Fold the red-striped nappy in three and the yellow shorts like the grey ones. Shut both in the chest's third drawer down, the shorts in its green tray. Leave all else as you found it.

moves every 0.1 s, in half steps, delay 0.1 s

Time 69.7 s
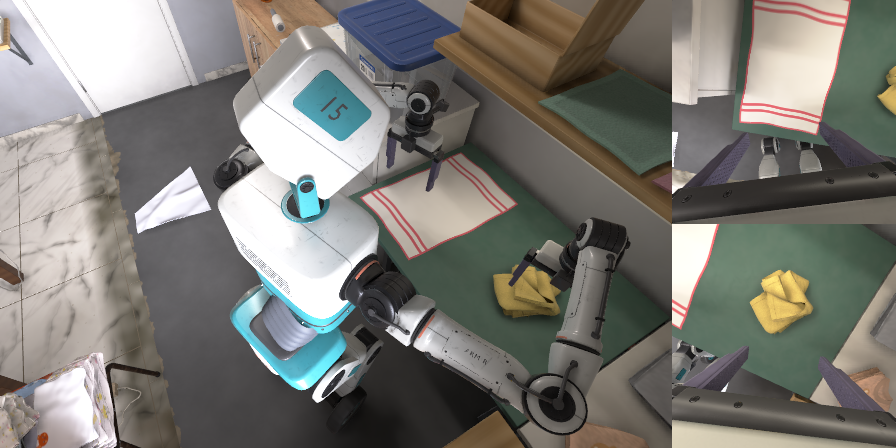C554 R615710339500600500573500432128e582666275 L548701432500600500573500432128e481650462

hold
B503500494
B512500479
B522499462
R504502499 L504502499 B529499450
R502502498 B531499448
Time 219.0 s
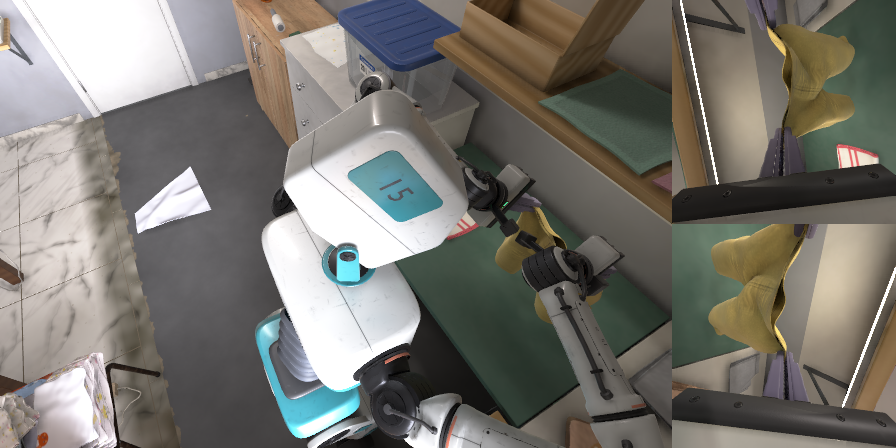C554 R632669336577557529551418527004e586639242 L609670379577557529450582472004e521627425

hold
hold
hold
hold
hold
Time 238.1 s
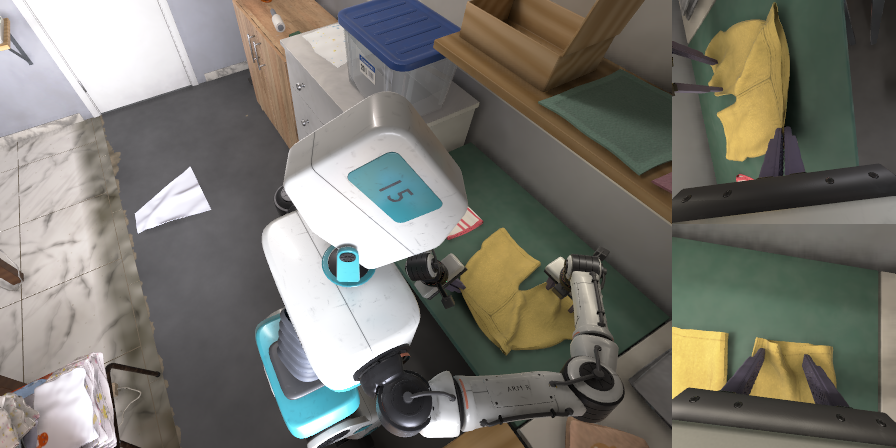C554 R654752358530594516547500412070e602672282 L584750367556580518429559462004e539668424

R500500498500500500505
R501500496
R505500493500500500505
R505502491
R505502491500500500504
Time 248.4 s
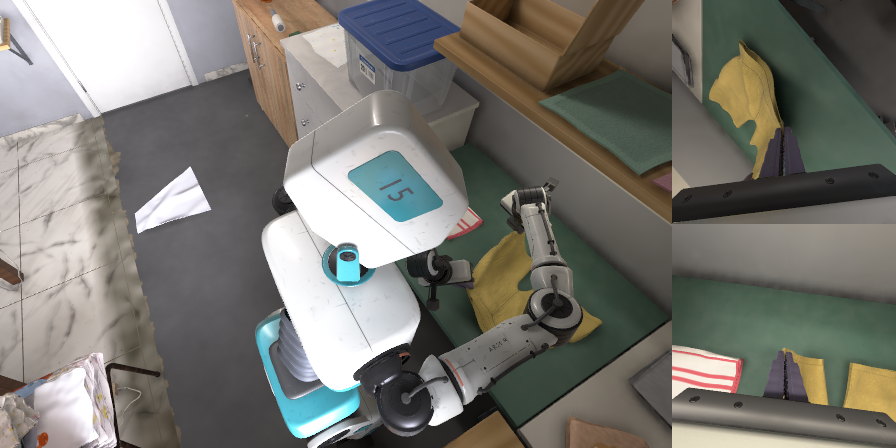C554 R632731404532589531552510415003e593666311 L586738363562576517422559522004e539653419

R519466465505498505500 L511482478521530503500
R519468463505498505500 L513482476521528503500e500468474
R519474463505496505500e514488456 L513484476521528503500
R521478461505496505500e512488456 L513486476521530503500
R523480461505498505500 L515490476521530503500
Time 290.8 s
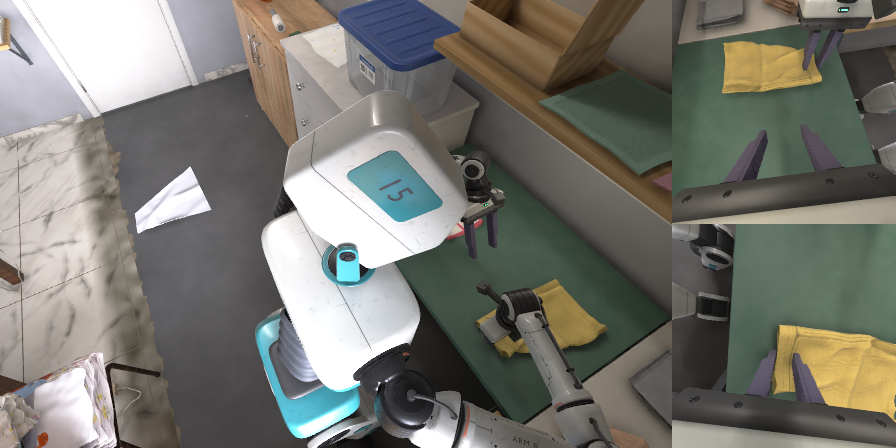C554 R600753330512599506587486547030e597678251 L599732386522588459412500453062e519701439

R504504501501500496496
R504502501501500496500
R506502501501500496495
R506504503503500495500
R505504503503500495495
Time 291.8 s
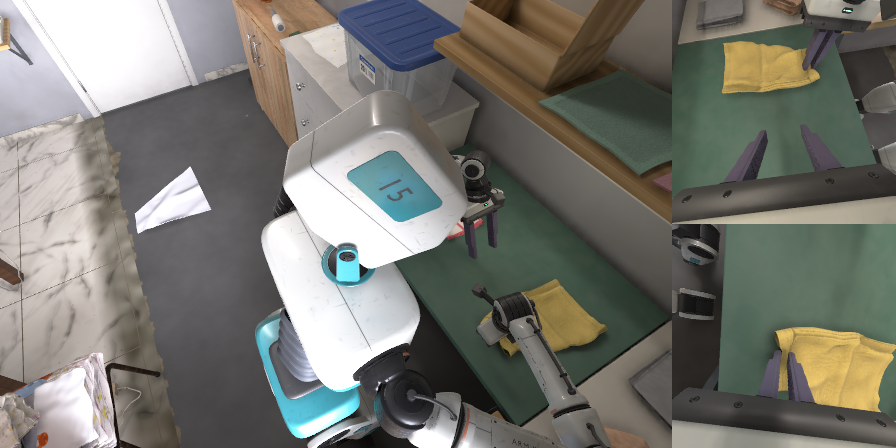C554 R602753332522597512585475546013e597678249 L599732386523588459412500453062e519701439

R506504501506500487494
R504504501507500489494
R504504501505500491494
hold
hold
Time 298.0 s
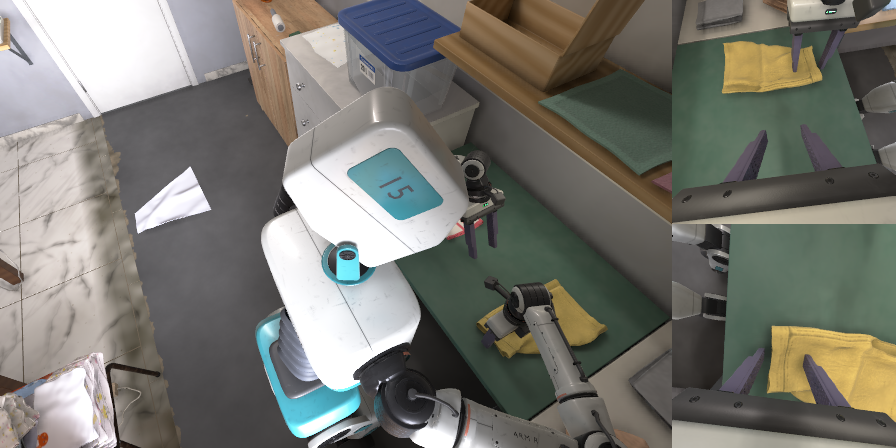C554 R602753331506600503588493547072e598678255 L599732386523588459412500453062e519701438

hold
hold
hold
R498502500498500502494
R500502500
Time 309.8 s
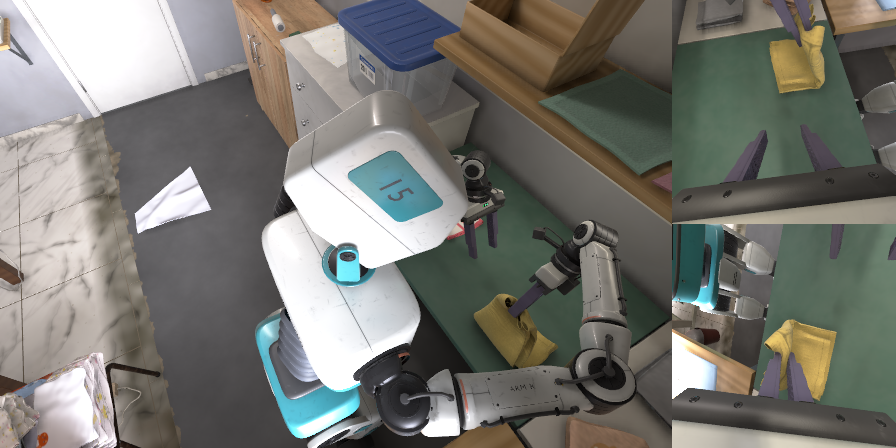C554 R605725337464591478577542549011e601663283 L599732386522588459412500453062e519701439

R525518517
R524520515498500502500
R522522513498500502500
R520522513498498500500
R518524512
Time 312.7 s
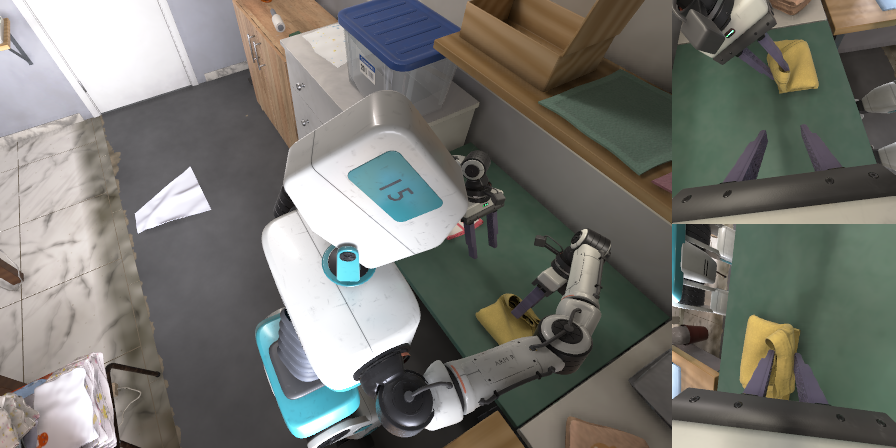C554 R619747346466591478576541550035e598673300 L599732386522588459412500453062e519701439

R520498513519500475508
R522494515519500475500
R525492517517500475500
R525490517515500478500
R523488517513500480500
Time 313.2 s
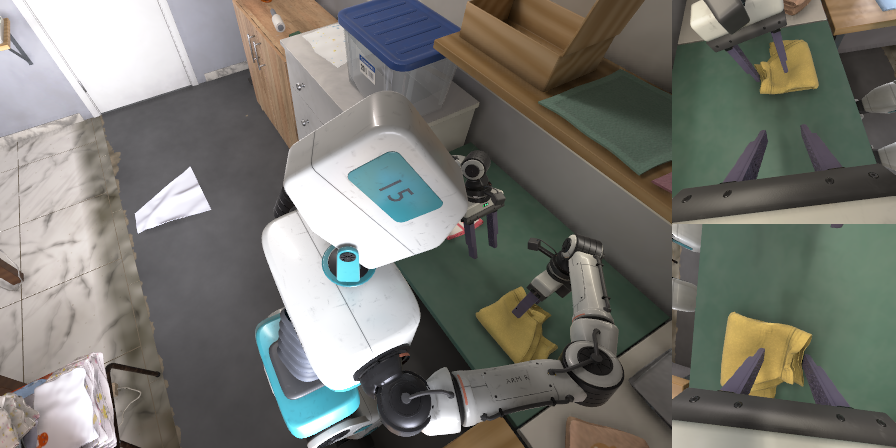C554 R624747349489599492583514555071e601667286 L599732386522588459412500453062e519701439

R520488515512500482500
R520490513510500484500
R520494513509500489500
R520496513505500493500
R520500511503500495500
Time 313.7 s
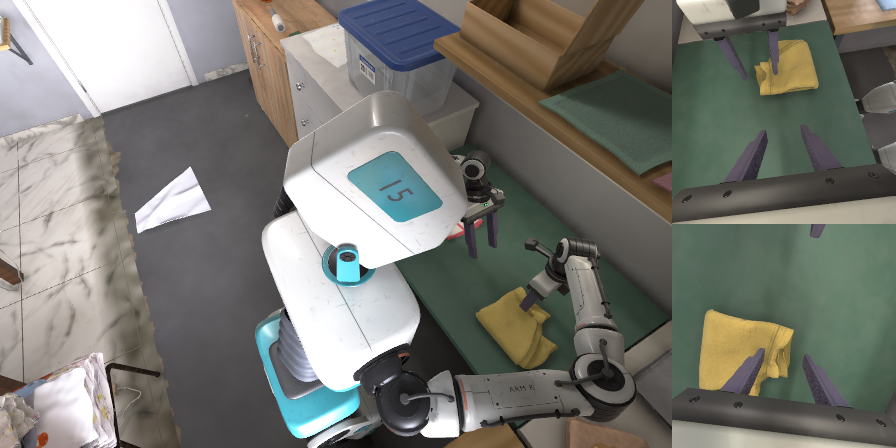C554 R630744354507600505583491555071e601665281 L599732386522588459412500453062e519701439

R520502513503500495500
R520506513503500495500
R520508513501500496500e498498512
R518508514
R518506512
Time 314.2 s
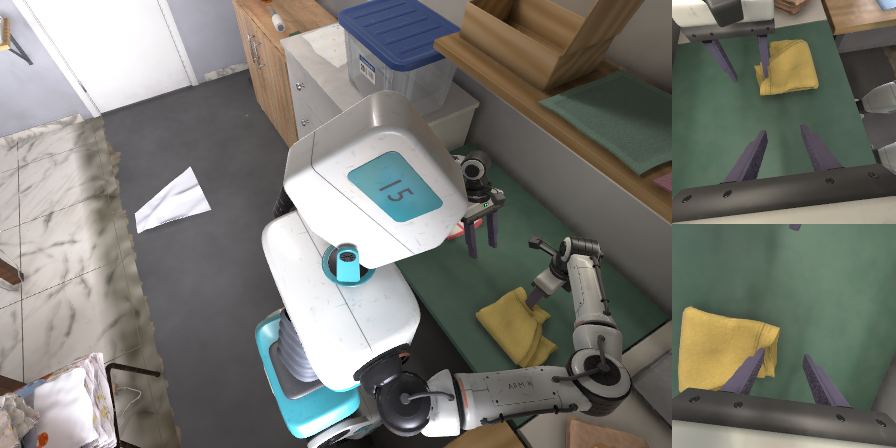C554 R635744357511599507583487554071e601665284 L599732386522588459412500453062e519701439

R515506508
R513502506
hold
R500500502
hold
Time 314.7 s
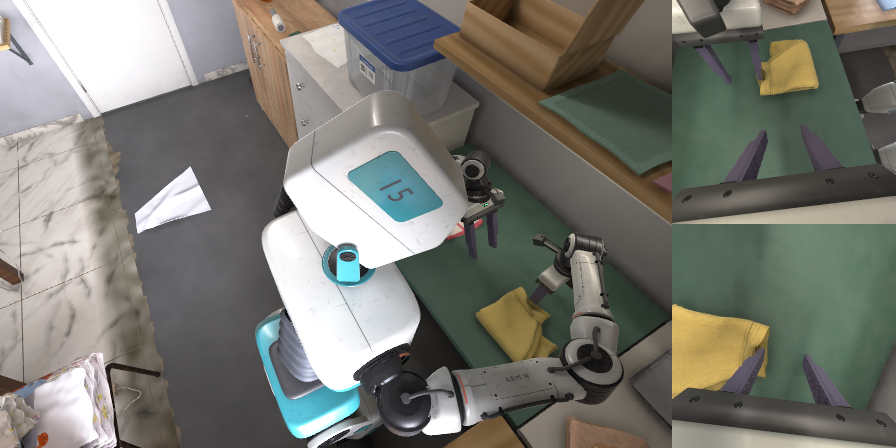C554 R640746360511599507583487554071e601667288 L599732386522588459412500453062e519701439

hold
Le503510492
Le507530475
Le511542462
Le512542456
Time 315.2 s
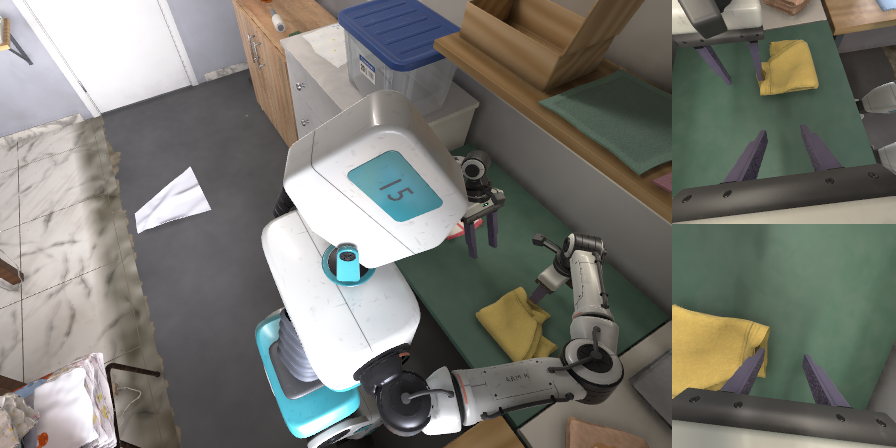C554 R640746360512599507583486554071e601666288 L599731386522588459412500453062e520704436

L502500500e514540452
Le514536452
Le513532450
Le509520464
hold
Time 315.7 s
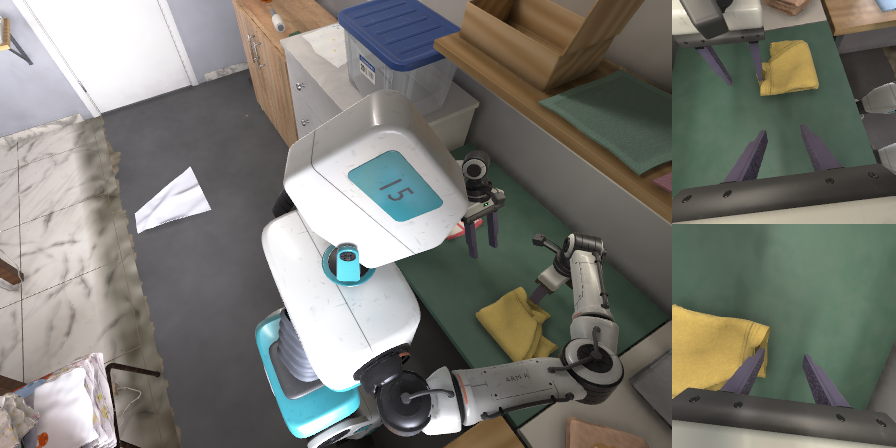C554 R640746360512599507583486554071e601666288 L600731386522588458412500453062e523715423

hold
R500496500 L497500505
R500492498 L491500511502500502500e492494517
R497484496 L485502520504498501500e484490532
R493476495 L478502531506496501500e477488541
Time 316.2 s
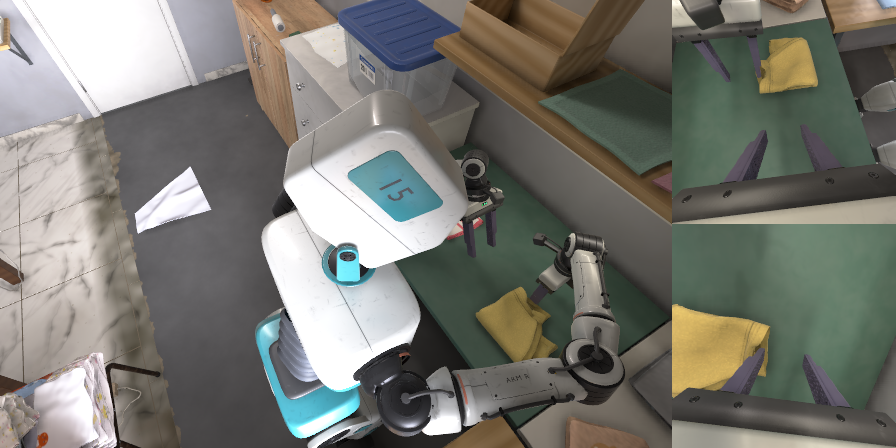C554 R640744359512599507583486554071e601666287 L598732388522589460412500452062e523715423

R487470492500502502500 L467504541508494503500e469484551
R482466486 L458506550511492505500e460476562
R475466479498502502500 L450506561513490504500e447468572
R468472474498502502500 L441506569515488504500e436460576
R465478468 L432508574517484506500e427456573
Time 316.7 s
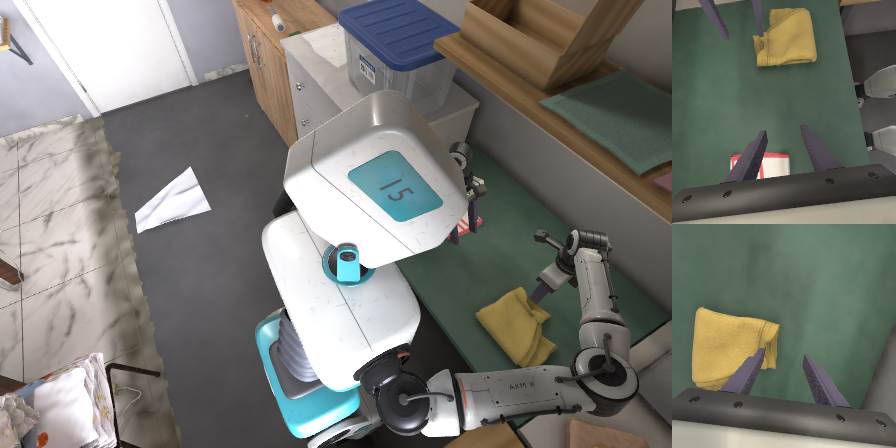C554 R635736355511599507584487553071e601661282 L587733402522593471416503446062e513710439

R463486467500502500500 L426510577517482506500e428476552
R461492467500504500500 L424508579515482506500
R459494467 L422508579515480506500
R459494465498502502500 L422508577517478506500
R459496465498502502500 L420510578517478506500
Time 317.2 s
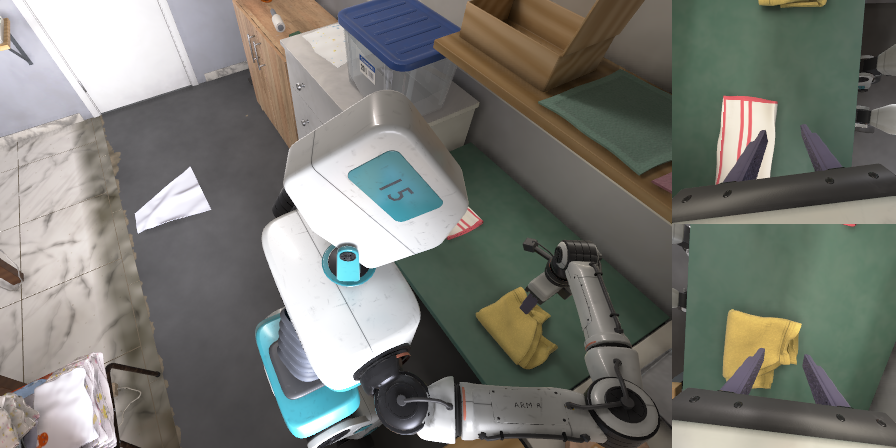C554 R624732346511599507585487551071e600658270 L566735423522597490427509432062e491704453

R459500467500504502500 L418508576517476506500
R459500469e493494465 L417508572517474506500
R459502469500502500500e492490469 L415506568517472506500
R457506470498502500500 L412506567517470504500
R460510471498504502500 L412506563514468502500
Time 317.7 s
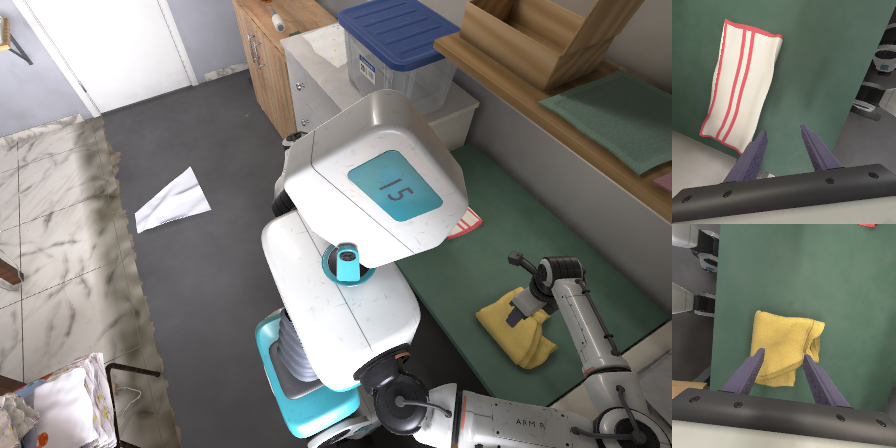C554 R612733337511599507586487549071e598656260 L543737443517598511446519418062e466695459

R466510474 L413504558514466502500
R473510478 L413504556514466502500
R477508483500502500500 L415504556512466502500
R484506490 L415504554512466502500
R491504495 L415504554514466500500
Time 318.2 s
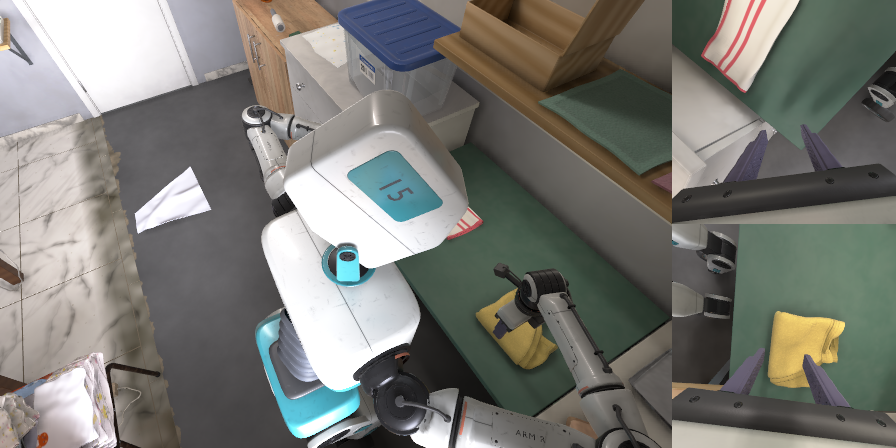C554 R604735331511599506587487547071e597657253 L519739460509595529474530408062e441668456

L413506558514466498500
L414508564514468498500
R500500500 L419512570514472496500e474450461
L426520575515476494500
L436534578515484490500
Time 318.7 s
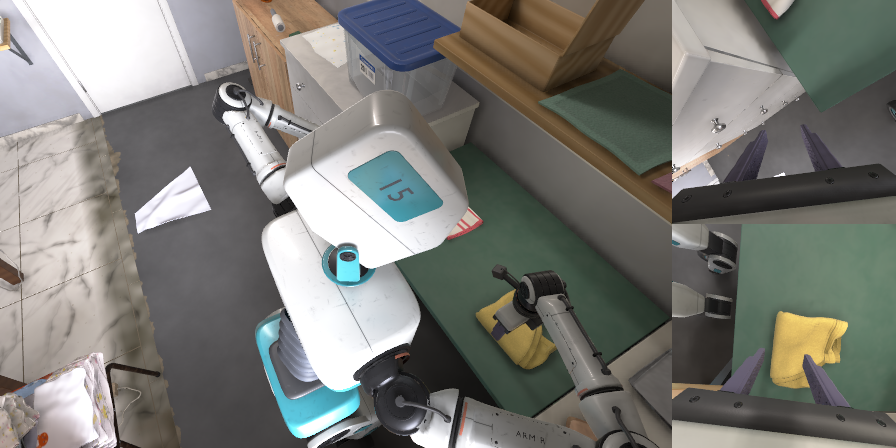C554 R603735331511599506587487547071e597658252 L495742477501590543503543410062e431643445

L446550574514492486500
L453562567512498482500
L458570562511502478500
L463578554511504476500
L470584545511504474500
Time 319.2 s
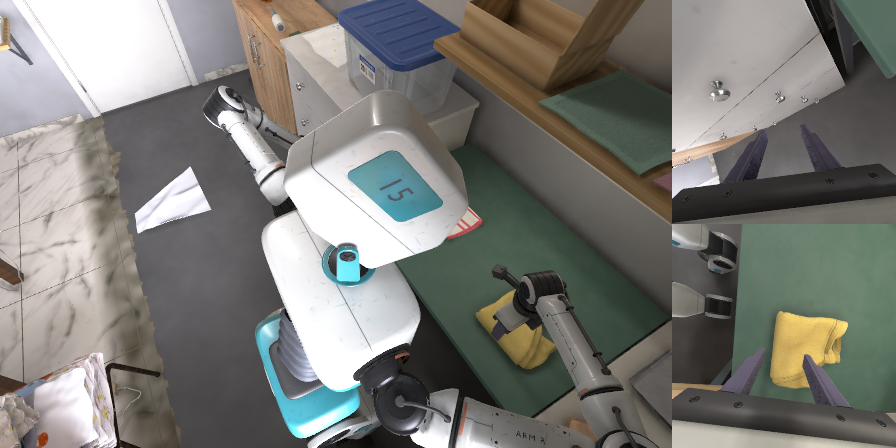C554 R603735331511599506587488547071e597658252 L482756495512584553515551415062e427643442

L480582531511504476500
L488576518511504478500
L493574511509504481500
L496576503510502483500e513570520
Re500498500 L498576498511500480500e550558542
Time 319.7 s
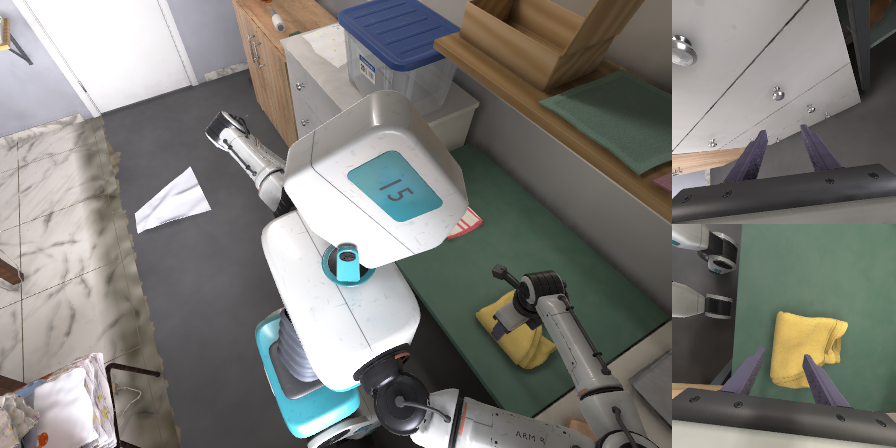C554 R603735331511599506587487547071e597658252 L476780503532573561524555420062e421664444

L503576494511500478500e596554563
L508578487509502479500e628572567
L513574478507500481500e617592542
L515562474508500483500e581590513
L510552470506498487500e542578494
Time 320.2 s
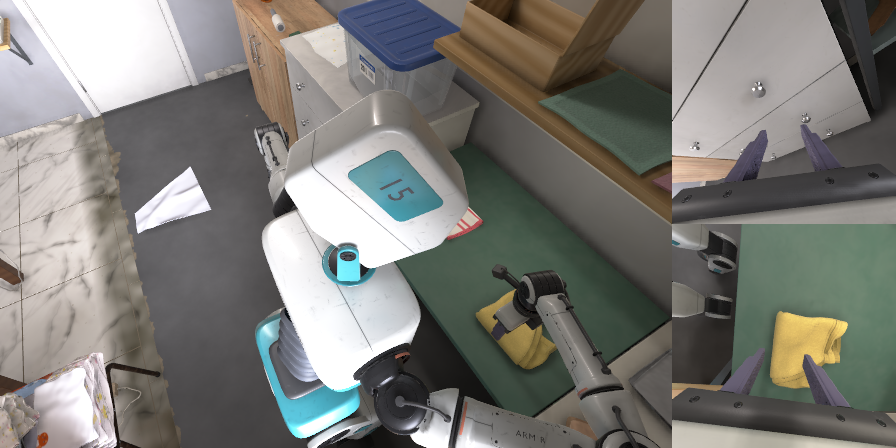C554 R603735331511599506587487547071e597657252 L479800500547558566534557426062e447683458

L511538476505498491500e519558489
L508526483503500495500e509538491
L507514489501500496500e503522494
L503506495e499508496
hold
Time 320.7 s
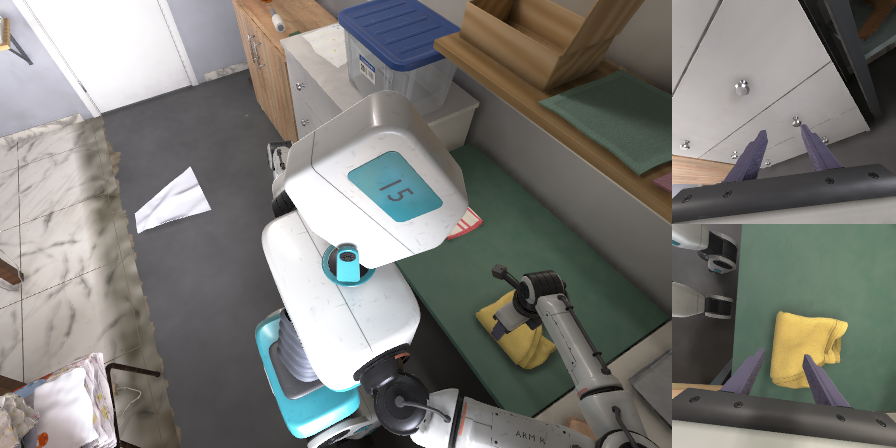C554 R603735331511599506587487547071e597658253 L481808495551552569539557428062e453698456

hold
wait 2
L498502500
Re498500500 L500508500e500508500
R500498500e498506500 L500514500e500514500
Re498512498 L500520500e498518500
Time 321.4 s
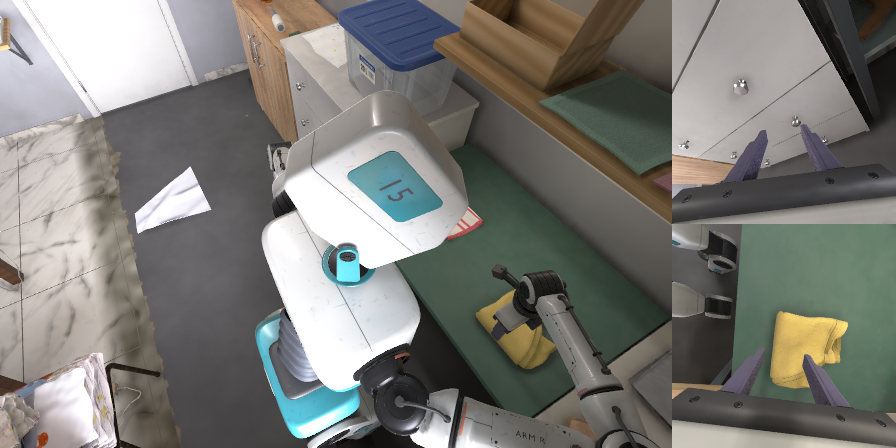C554 R603735331511599506587487547071e596657253 L481809495550553569539557428062e453699455

Re498514498 L500524500e498524500
Re496518499 L500530500e500530500
Re496520499 L498534500e500534500
Re496522499 L500538500e500536500
Re496522501 L500538500e500538500
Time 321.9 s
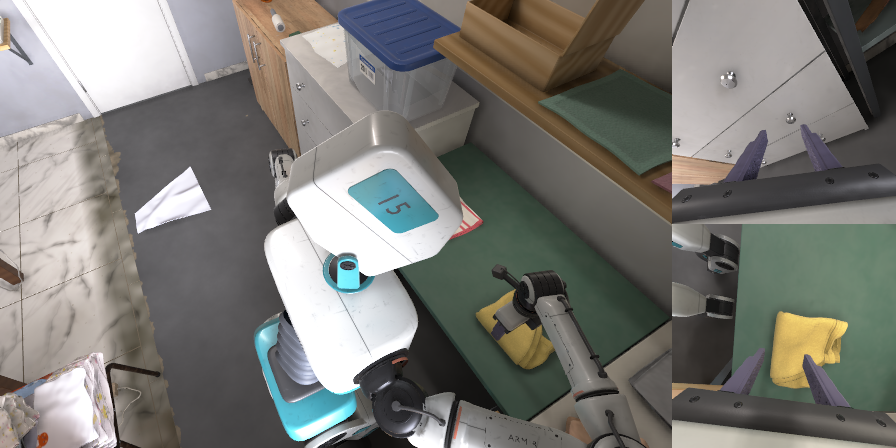C554 R603735331511599506587487547071e596662252 L481817495550553569539557428062e453707455

Re496524501 L500540500e500540500
Re496524501 L500540500e500538500
Re496524503 L500538500e500536500
R500500500e496522503 L500534500e498534502
Re496520503 L500530500e498530502
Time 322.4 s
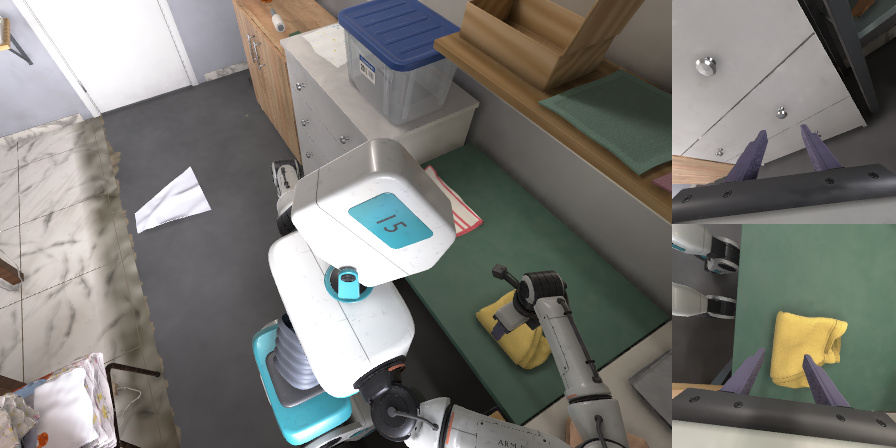C554 R603735331511599506587487547071e594669252 L481828495550553569539557428062e453718455

Re496516503 L500524500e498524500
R500500500e498512502 L500520500e500520500
R500502500e498510502 L500514500e500514500
L500508500
hold
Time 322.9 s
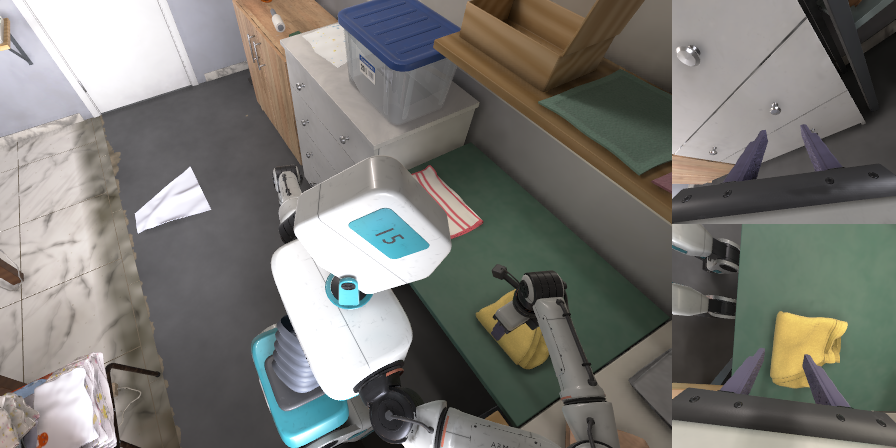C554 R603735331511599506587487547071e594673252 L481834495550553569539557428062e453724455

hold
hold
L503502504
L507502509
L512502516e494500499
L517504524e490500497
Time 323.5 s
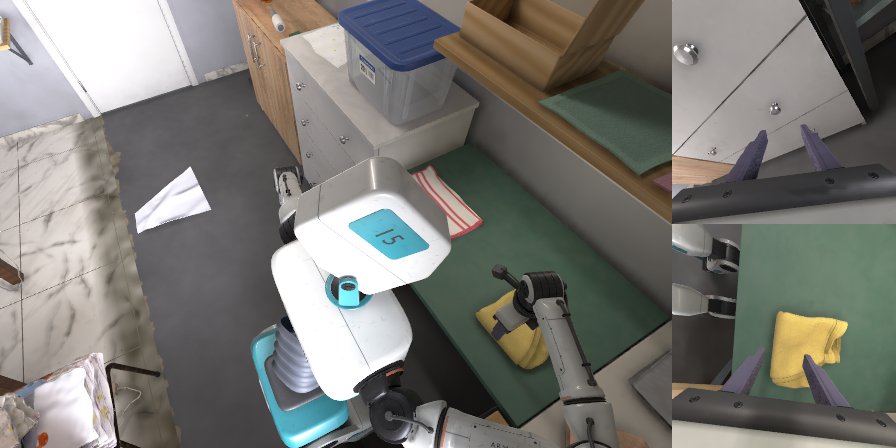C554 R603735331511599506587487547071e593673252 L482835496550553569539557428062e453725455

L520506530
L527508535
L531508536
L529510536
L527510537
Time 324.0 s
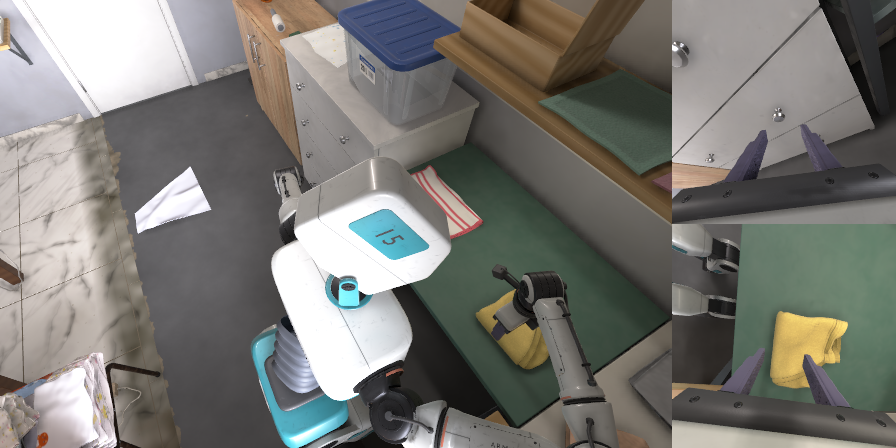C554 R603735331511599506587487547071e593673252 L488837503550552569539557428062e454726455

L527512537
L528514539
L527516537
L525518535
L522520531
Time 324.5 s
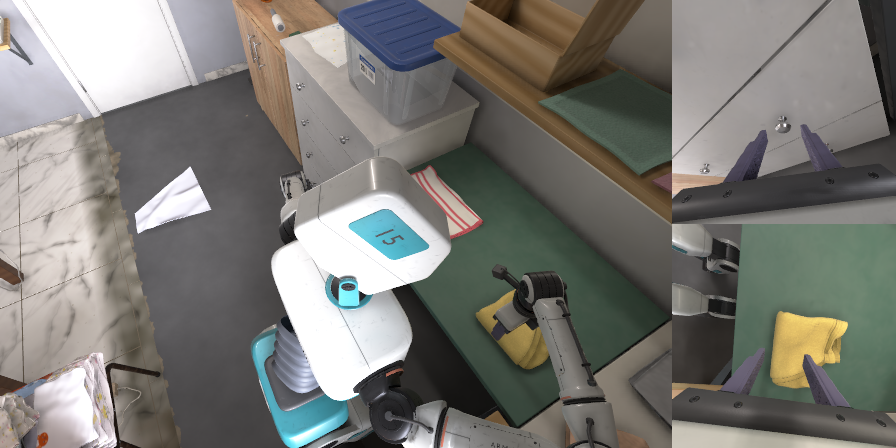C554 R603735331511599506587487547071e593673252 L496840515551552569539557428062e459731454

L520522528
L515520522
L510514513
L505510505
hold
